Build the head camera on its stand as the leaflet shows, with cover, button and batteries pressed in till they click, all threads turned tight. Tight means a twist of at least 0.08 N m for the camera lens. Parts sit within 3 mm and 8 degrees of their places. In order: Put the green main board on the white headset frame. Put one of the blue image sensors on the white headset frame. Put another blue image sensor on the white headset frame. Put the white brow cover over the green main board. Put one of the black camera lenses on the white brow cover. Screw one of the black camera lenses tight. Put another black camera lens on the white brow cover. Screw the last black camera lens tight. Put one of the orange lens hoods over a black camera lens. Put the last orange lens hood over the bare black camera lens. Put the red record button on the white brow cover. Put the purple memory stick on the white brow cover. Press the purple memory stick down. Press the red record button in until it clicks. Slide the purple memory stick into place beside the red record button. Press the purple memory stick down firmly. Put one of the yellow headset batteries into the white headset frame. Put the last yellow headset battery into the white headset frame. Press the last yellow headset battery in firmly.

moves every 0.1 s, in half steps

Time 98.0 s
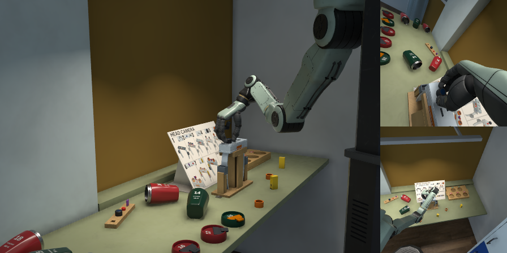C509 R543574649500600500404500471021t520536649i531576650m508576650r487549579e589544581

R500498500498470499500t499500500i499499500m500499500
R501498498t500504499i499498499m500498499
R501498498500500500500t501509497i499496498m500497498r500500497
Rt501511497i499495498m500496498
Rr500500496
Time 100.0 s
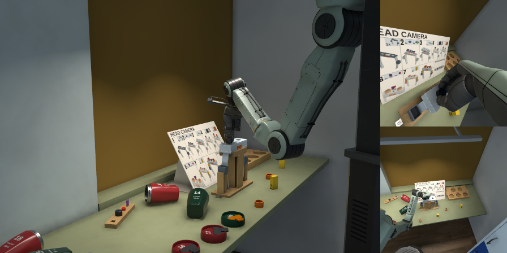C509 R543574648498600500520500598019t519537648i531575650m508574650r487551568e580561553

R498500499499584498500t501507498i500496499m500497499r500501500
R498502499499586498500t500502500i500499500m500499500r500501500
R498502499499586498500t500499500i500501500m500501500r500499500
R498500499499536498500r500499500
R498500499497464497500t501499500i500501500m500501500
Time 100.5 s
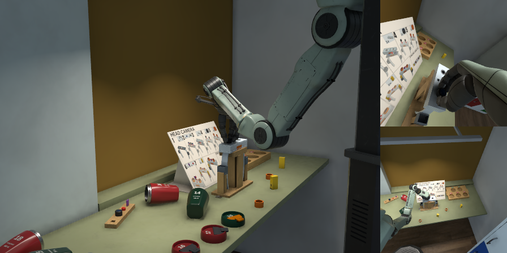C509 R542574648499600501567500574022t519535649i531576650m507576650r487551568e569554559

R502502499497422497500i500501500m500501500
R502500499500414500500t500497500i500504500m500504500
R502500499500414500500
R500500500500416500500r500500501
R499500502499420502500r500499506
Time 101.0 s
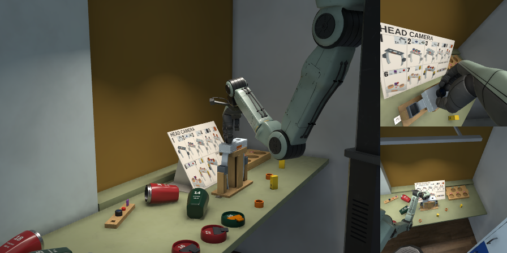C509 R543574648501600500494500600029t519532649i531580650m508580650r487550568e581561553

R501500502499422502500r500497507
R502500501499422502500r500498508
R500500500499420502500m501500500r500500506
R499500502499420502500
R499500502498420501500t501500500r500500502
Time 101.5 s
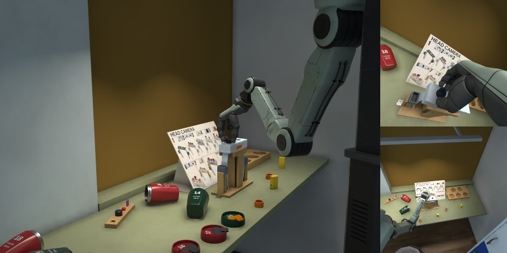C509 R543574648500600501428500569029t519532649i531581650m508580650r487549579e589560558

R499500502498418501500
R501500502498416501500
R502500501498414499500
R500500500498412499500t500503500i500496500m500497500
R499498502498412501500t500505500i500494500m500495500
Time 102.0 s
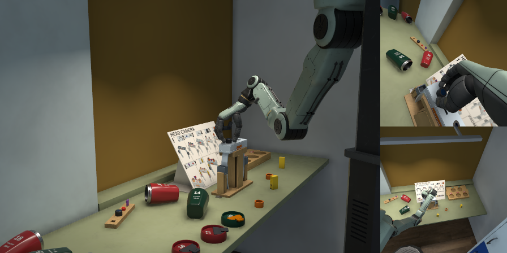C509 R543574649501600501400501495025t520534649i531578650m508578650r487548579e590549575

R498498499498418501500i500494500m500495500
R498498499498448501500t500501500i500494500m500495500
Rt500501500i500498500m500499500
R501498498500498500500t500506498i499498499m500499499r500500499
Rt500511497i499497498m499498498r500500496
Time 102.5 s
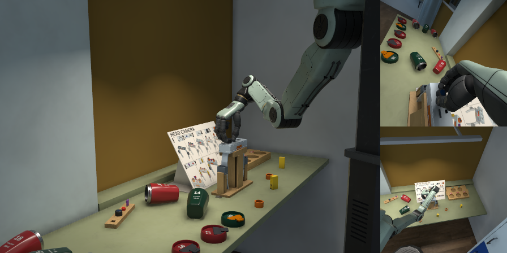C509 R543574648500600500407500464020t520535649i531574650m508575650r487548579e588540584

Rt500512497i499496498m499496498
R500498500500504500500i499495498r500500496
R500498500500532500500r500500497
R500500500501566498500t500506499i500496499m500497499r500500497
R501500498500582500500t501507498r500501497
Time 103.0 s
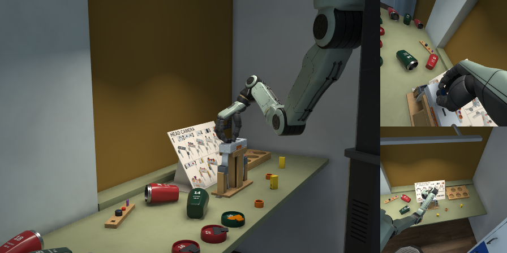C509 R543574649501600500400501497019t519536649i531574650m508575650r487548573e589546578

R501500498500586500500t501508498m500496499r500501497
R500500500500588500500t501510498i499495499r500501497
R498500499502586501500m500495498r500501497
R499500498502582501500
R499500498500580500500t502510497r500502499
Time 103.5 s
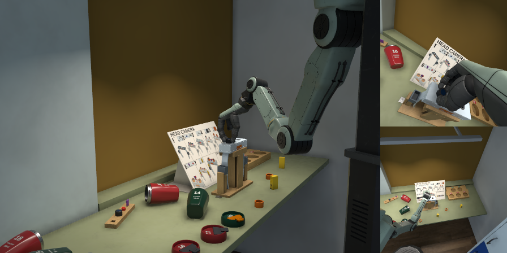C509 R543574648499600500429500570019t519537649i531574650m508575650r487550568e590559561

R500500500501580498500
R500500500501578498500
R499500498501578498500
R499500498501578498500
R498500499501578498500
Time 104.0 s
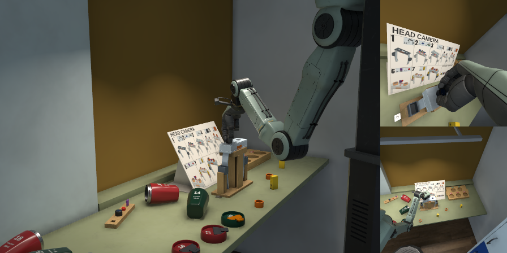C509 R543574648499600500496500600019t519537648i531574650m508575650r487552568e584562553

R498500499499580498500
R498500499499582498500
R498500499499586498500t501505499i499498499m500498499
R498500499499588498500t499500500i500500501m500500501
R498500499499570498500t500499500i500501500m500501500
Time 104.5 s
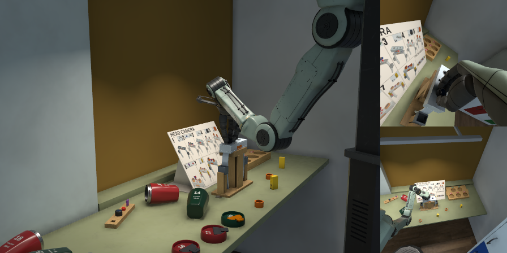C509 R543574648499600501563500578020t519536649i531575650m508576650r487552568e571556558

R498500499499506498500
R501500498499444498500t501499499i500501499m500501499
R503500497498416499500t500499500i500502500
R502500499498412499500t500496500i500504500m500504500
R500500500500414500500t500498500m500503500
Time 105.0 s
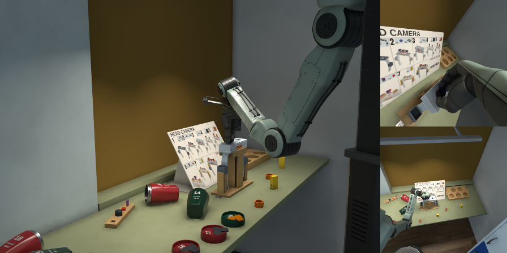C509 R543574648501600500519500598027t519532648i531579650m508579650r487552568e577560554

R499502502499418502500t500499500r500500501
R499500502499420502500i500502500r500498505
R500500500499420502500i500501500r500499506
R502500501499420502500r500499507
R501500502499422502500r500499506
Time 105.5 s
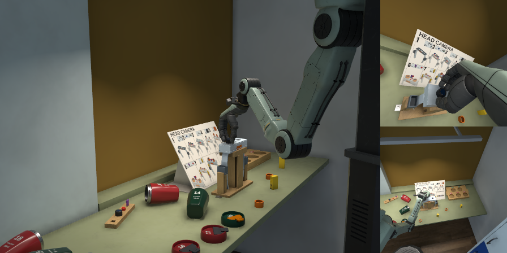C509 R543574648500600500446500584029t519532648i531580650m508580649r487550576e587562555

R499500502499420502500r500498505
R499500502500418500500
R500500500500418500500
R500500500498414501500
R501498502498412501500i500498500
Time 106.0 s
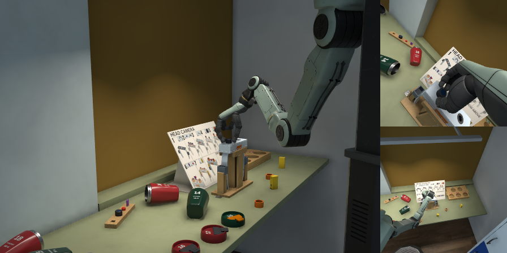C509 R543574648500600501402500522029t519532648i531580650m508580649r487548579e590554568

R499498502498412501500t500503500i500495500m500496500
R500498500498414499500t500504500i500494500
R500498500498428499500i500494499m500496500
R498496499498462501500t500504500i500494499m500496500
Rt500498500i499499500m500496500
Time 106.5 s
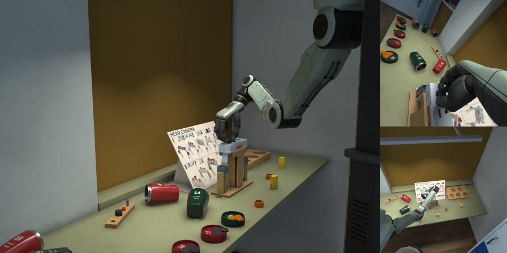C509 R542574649500600500407500465021t520534649i532574650m508575650r487548579e587540584

R500498500500500500500t500499500m500496500
Rt500504500i499498500m500500499
Rt500509498i500496499m500499499r500500498
R502500501500514500500r500500496
R502500501500546500500t500509498m500497499
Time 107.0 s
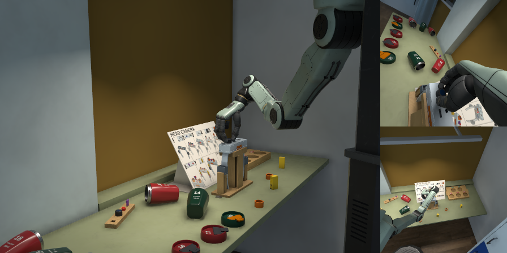C509 R543574649500600500404500473019t519535649i531574650m508574650r487548576e588541583

R501500498500574500500i499496499r500500496
R501500498500584500500t502509498i499495498r500500497
R501500498500586500500m500496498r500500497
R499500498502586499500t503510497i499494498r500501497
R499500498502584499500r500501497
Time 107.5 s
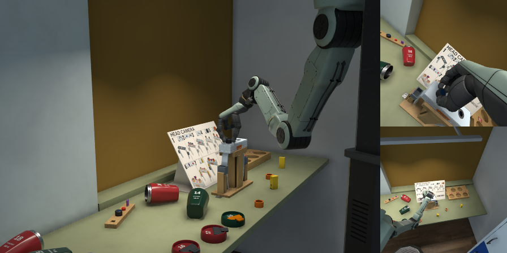C509 R543574649500600500413500550019t519536648i531573650m508574649r487549571e590556566

R501500498500582500500r500501497
R500500500500580500500
R498500499501578498500r500501498
R499500498501578498500
R499500498501578498500
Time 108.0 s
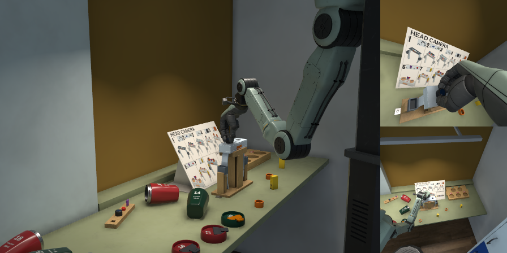C509 R543574648499600499472500596019t519536648i531574650m508574649r487550568e586562554

R498500499501578498500t503510498r500502499
R498500499501580498500
R498500499501582498500
R498500499499584498500t502508498i499495499m500497499
R498500499499586498500t501503500i499498500m500499500
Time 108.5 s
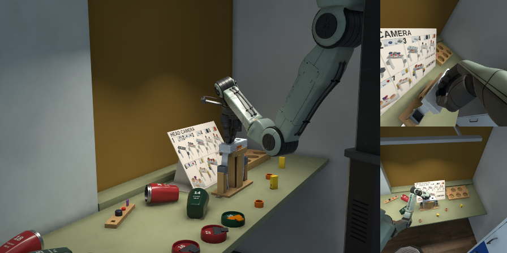C509 R543574648498600500540500592019t520536648i531574650m508574649r487552567e576559555

R498502499499588498500t500499500i500500499m500501500
R498500499499548498500i500501500
R498500499499476498500i500501500m500501500
R501502498499428498500t500499500i500501500m500501500
R503500497499414498500t500497500i500503500m500503500
